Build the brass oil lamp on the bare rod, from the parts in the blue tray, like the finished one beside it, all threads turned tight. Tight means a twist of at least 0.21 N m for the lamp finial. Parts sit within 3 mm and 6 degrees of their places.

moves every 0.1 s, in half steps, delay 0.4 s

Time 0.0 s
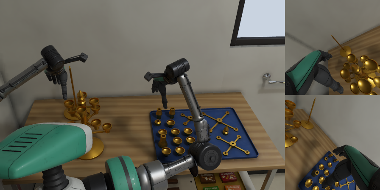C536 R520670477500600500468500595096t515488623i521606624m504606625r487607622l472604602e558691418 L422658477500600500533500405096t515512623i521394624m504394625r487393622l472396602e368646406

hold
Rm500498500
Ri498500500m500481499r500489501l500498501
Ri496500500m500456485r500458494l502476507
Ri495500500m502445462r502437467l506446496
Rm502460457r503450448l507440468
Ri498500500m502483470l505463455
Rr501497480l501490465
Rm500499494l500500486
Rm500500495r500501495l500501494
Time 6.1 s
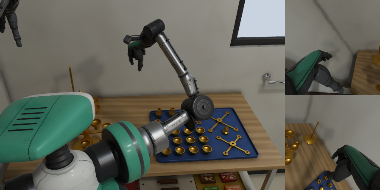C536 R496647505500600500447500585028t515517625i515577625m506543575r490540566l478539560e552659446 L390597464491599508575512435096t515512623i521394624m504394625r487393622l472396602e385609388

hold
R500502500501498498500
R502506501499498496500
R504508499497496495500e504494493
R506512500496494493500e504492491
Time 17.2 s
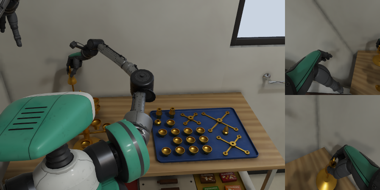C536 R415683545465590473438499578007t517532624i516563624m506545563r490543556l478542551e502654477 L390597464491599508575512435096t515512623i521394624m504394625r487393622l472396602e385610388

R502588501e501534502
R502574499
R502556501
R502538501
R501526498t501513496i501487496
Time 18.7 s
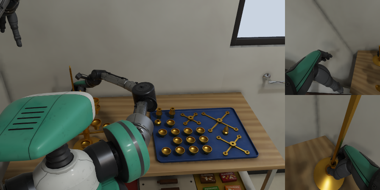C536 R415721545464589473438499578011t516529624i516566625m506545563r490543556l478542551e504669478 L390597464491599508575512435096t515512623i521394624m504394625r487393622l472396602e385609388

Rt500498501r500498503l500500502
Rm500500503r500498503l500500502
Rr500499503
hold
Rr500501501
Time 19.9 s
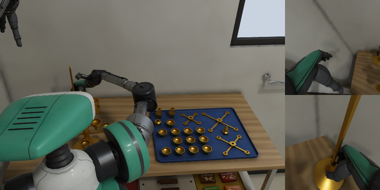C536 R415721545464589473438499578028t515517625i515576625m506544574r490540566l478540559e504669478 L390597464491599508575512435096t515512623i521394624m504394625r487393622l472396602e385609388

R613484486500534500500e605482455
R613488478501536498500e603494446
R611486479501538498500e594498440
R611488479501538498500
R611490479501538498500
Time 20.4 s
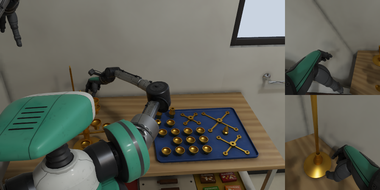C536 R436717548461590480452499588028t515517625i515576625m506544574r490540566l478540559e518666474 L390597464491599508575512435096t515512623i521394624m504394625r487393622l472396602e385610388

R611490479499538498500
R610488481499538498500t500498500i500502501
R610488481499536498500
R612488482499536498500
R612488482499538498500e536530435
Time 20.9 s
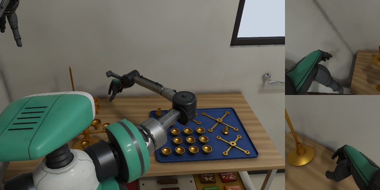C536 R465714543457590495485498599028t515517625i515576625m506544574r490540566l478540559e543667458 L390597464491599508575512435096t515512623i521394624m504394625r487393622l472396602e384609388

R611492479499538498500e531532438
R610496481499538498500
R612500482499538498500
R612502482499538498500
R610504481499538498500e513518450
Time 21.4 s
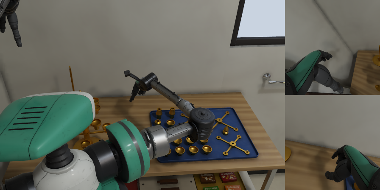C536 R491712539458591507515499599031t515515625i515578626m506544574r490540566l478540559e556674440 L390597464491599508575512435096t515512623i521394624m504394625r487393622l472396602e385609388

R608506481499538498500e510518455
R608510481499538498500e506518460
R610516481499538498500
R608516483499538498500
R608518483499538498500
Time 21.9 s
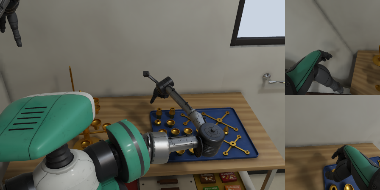C536 R520712534464591520548500588031t515515625i515578626m506544574r490540566l478540559e561679425 L390597464491599508575512435096t515512623i521394624m504394625r487393622l472396602e385610388

R608518483499538498500
R608518483498538499500e501508482
R606518482498538499500e500510485
R608520483499538498500
R608518483499536498500
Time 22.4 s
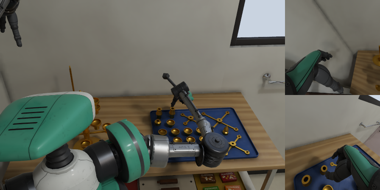C536 R552717529475592530577500564031t515515625i515578626m506544574r490540566l478540559e563682416 L390597464491599508575512435096t515512623i521394624m504394625r487393622l472396602e385609388

R608518483499536498500
R606518482498538499500
R604520484498538499500e497502518
R597522486501534498500
R573524490501526498500
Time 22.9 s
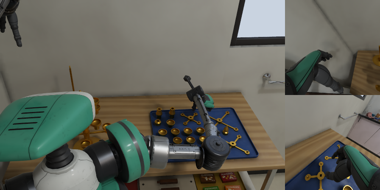C536 R580722524486593535594500535031t515515625i515578626m506544574r490540566l478540559e563683413 L390597464491599508575512435096t515512623i521394624m504394625r487393622l472396602e385609388

R545524493499516498500
R521516497500508500500
R507506498
hold
hold
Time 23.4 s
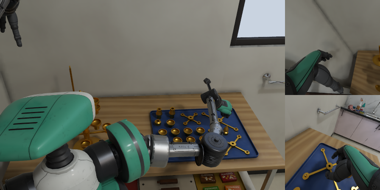C536 R604728521497593537600501508031t515515625i515578626m506544574r490540566l478540559e562683417 L390597464491599508575512435096t515512623i521394624m504394625r487393622l472396602e385610388

hold
hold
R499500502
hold
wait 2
R499520502498502499500
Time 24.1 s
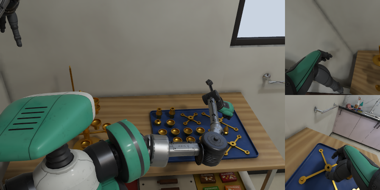C536 R605730520497593537600500506031t515515625i515578626m506544574r490540566l478540559e562683417 L390597464491599508575512435096t515512623i521394624m504394625r487393622l472396602e385610388

R498538506t500504500i500496500
R499548504498502501500t500509500i500491500
R499542502t500513500i500487500
R500526500t500512500i500493500
Rt500505499i500493499
Ri500493498
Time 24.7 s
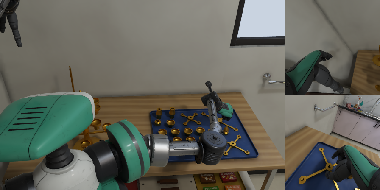C536 R605734521498593536600500505030t515516625i515577626m506544574r490540566l478540559e562683419 L390597464491599508575512435096t515512623i521394624m504394625r487393622l472396602e385610388

Rt501509497i502485496m500500498r500500498l501500498
Rt502518495i503480494m500500497r500500497
Rt502521494i503479494m500500497r500500497l501500497
Rm500500497r500500497
Rm500500497r500500497l501500498
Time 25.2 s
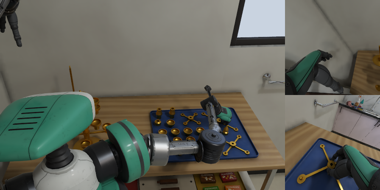C536 R605739521498594535600501504014t515526625i515567626m506544574r490540566l478540559e562683420 L390597464491599508575512435096t515512623i521394624m504394625r487393622l472396602e385610388

Ri503481493m500500497r500500497l500500498
Rm500500497r500500497l500500498
hold
R500494500m500500497r500501497l500501498
R498486499
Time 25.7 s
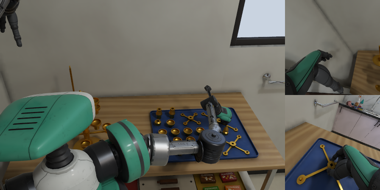C536 R605739521498594535600501504013t515527624i515564626m507544569r490540561l479540556e562683420 L390597464491599508575512435096t515512623i521394624m504394625r487393622l472396602e385610388

R494474500500498500500m500500497l500501498
R484462500500494500500e501504488
R458444503500484500500m500501498r499501499l500501499
R432432507500476500500
R415432509500470500500
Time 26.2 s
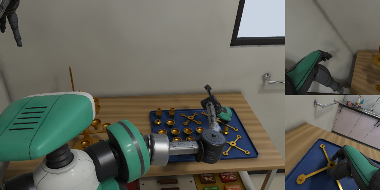C536 R605739521497594535600501504013t515526624i515564625m507544565r490541557l479541553e562683420 L390597464491599508575512435096t515512623i521394624m504394625r487393622l472396602e385610388

R409436509500468500500r500502499
R406438511500466500500
R406438511500466500500e501500498
R406438511500466500500e499502502
R406438512499466502500e500498508
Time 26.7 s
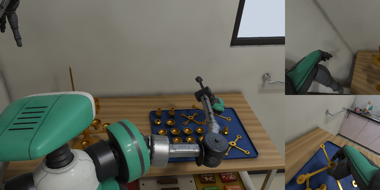C536 R590724523491594534597501522013t515526624i515564625m507545563r490542556l478542551e563682416 L390597464491599508575512435096t515512623i521394624m504394625r487393622l472396602e385609388

R404440512499464502500e499498512
R402444511499464502500
R402446511500464500500
R400450511500464500500
R400452511499464502500
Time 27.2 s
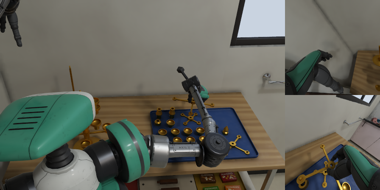C536 R568709526483594531588500548013t515526624i515564625m507545562r490543556l478542551e563682415 L390597464491599508575512435096t515512623i521394624m504394625r487393622l472396602e385609388

R397452512499464502500
R397456512500464500500
R397458514502462501500e488488544
R395460514501462502500e485486548
R395462514499462502500e479484555
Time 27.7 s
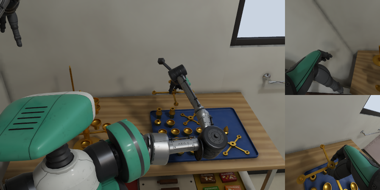C536 R540695529473594523566501575013t515526624i515564625m507545562r490543556l478542551e562679422 L390597464491599508575512435096t515512623i521394624m504394625r487393622l472396602e385609388

R396462512500462500500
R396464512500462500500
R395464514500464500500
R393464513500464500500
R393464513501462502500t501521494
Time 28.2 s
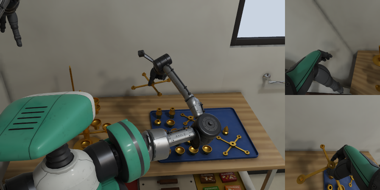C536 R512685533467593512537501593013t515526624i515564625m507545562r490543556l478542551e559675434 L390597464491599508575512435096t515512623i521394624m504394625r487393622l472396602e385609388

R395464514501462502500
R396464512500462500500
R394464511500462500500
R393464513502462501500
R393462513501464502500e431462552
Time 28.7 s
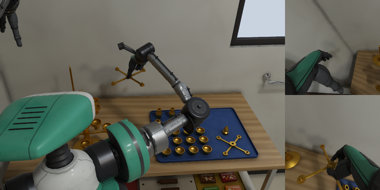C536 R487677536464593502507501600013t515526624i515564625m507545562r490543556l478542551e551667449 L390597464491599508575512435096t515512623i521394624m504394625r487393622l472396602e385610388

R393462513500464500500e426462547
R396462512500464500500e418460543
R394466511500462500500e409466540
R393464513502462501500
R393464515502464501500
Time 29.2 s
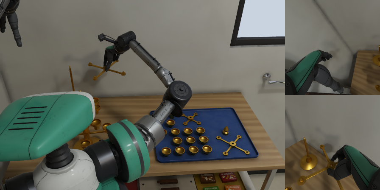C536 R457667539466593489470501595013t514527624i515564625m507545562r490543556l478542551e535659463 L390597464491599508575512435096t515512623i521394624m504394625r487393622l472396602e385609388

R395466514501464502500
R402482511499466502500
R411500510500470500500
R438524507502480501500
R470536503502490501500
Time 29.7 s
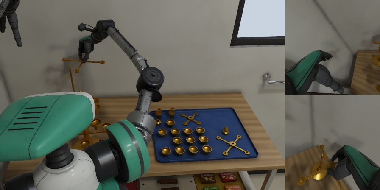C536 R430658543472594478440501580013t514527624i515564625m507545562r490543556l478542551e509649474 L390597464491599508575512435096t515512623i521394624m504394625r487393622l472396602e385610388

R497530503
hold
hold
hold
Rt503521494
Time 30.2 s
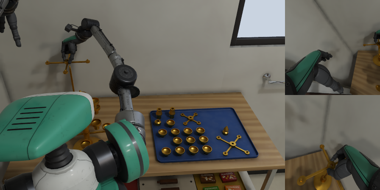C536 R413662544477594473425501566013t514527624i515564625m507545562r490543556l478542551e483648476 L389597464491599508575512435096t515512623i521394624m504394625r487393622l472396602e385610388

hold
hold
hold
R502496499
hold
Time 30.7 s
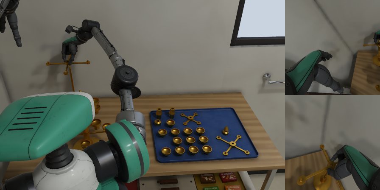C536 R413663544477593473425500567013t514527624i515564625m507545562r490543556l478542551e484649476 L389597464491599508575512435096t515512623i521394624m504394625r487393622l472396602e385610388

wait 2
R504510501500502500500
R506522502
R504530501500502500500
R500528500
R500528500
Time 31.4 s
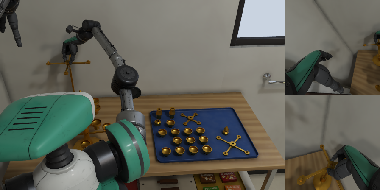C536 R414663545476593473425500567013t514527624i515564625m507545562r490543556l478542551e484649476 L390597464491599508575512435096t515512623i521394624m504394625r487393622l472396602e385610388

R501530498e520510501
R501544498
R501560498
R500578500
R500588500
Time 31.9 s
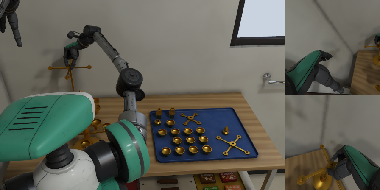C536 R414670545476594474426500568013t514527624i515564625m507545562r490543556l478542551e489653477 L390597464491599508575512435096t515512623i521394624m504394625r487393622l472396602e385610388

R500592500
R501592498e520536501
R501590498e516532500
R500584500
R500566500
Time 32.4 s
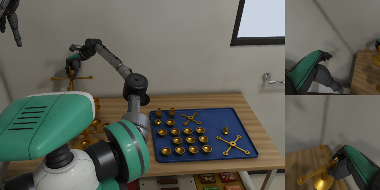C536 R414687545476594474426500568013t515527624i515564625m507545562r490543556l478542551e495661479 L390597464491599508575512435096t515512623i521394624m504394625r487393622l472396602e385609388

R501546498502502501500
R501526498502506501500
R501516498500508500500
R501510498500508500500
R500510500500510500500
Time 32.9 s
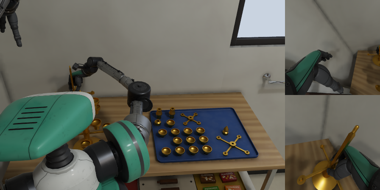C536 R414710545477594474426501568013t515527624i515564625m507545562r490543556l478542551e499670479 L390597464491599508575512435096t515512623i521394624m504394625r487393622l472396602e385610388

R500506500500518500500
R502500499500526500500
R502498499500528500500
R501498498500524500500
R500498500500514500500t505521493i503482494
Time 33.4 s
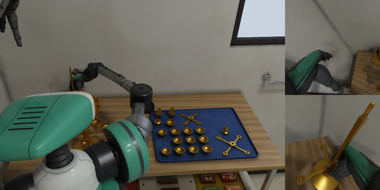C536 R414715545475594476431500572013t515527624i515564625m507545562r490543556l478542551e501672479 L390597464491599508575512435096t515512623i521394624m504394625r487393622l472396602e385610388

R502498501500506500500
hold
hold
R499498502501486498500
R499498502501472498500e481504501
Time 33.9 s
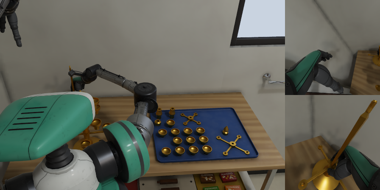C536 R414715545470594481446500584013t512527624i515565625m507545562r490543556l478542551e505670478 L390597464491599508575512435096t515512623i521394624m504394625r487393622l472396602e385610388

R499498502500464500500
R498498501500466500500t504516496i502486496
R498498499500478500500t500505499i501495499
Rt498500500i500501500
Rt498499500i500501500
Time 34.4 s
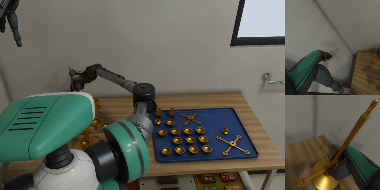C536 R415715545473594478439501579013t514527624i515565625m507545562r490543556l478542551e503670478 L390597464491599508575512435096t515512623i521394624m504394625r487393622l472396602e385610388

Rt499499500i500502500
Rt499498500i500502500
Rt499495500i500506500m500500502r500499501l500499501
Rt500490500i500510500m500499506r500499502l500500503
Rt501492500m500498507r500498506l501498505
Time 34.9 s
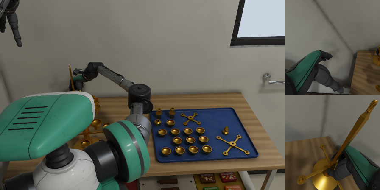C536 R414715545477594474427501568016t515525624i515567626m507545562r490543556l478542551e499672479 L390597464491599508575512435096t515512623i521394624m504394625r487393622l472396602e385609388

Rm500499507r500499504l500499503
Rm500500506r500499507l501498504
Rr500499505
R500500500r500499503l501499503
Rr500500502
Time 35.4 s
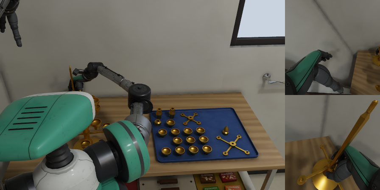C536 R414715545477594474427501568028t514517624i515576626m507544568r490542558l478541554e499672479 L390597464491599508575512435096t515512623i521394624m504394625r487393622l472396602e385609388

Rr500500501
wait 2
R512482511
R525462521500498500500
R549444527502492499500
R567444520505486495500
